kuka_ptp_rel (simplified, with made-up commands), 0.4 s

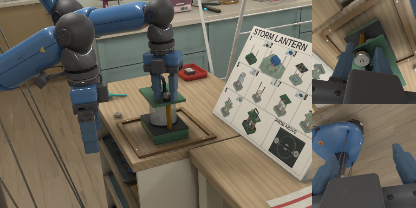R joints 27 -13 128 0 -114 -27, 312 -334 160, 1 0 -100, 0 -100 0, 94. L joints -39 30 70 0 -100 -78, 495 -117 143, 1 0 -100, -89 46 0, 35. Torso joints 841. Base. Camera 404 -1067 539, 6 91 -40, 99 -10 -8

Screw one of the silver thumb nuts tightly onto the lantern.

R: PTP_REL {A1 0.03, A2 -0.08, A3 0.10, A4 0.01, A5 0.00, A6 -0.03}
L: PTP_REL {A1 0.50, A2 1.10, A3 -1.77, A4 -0.09, A5 0.54, A6 49.89}
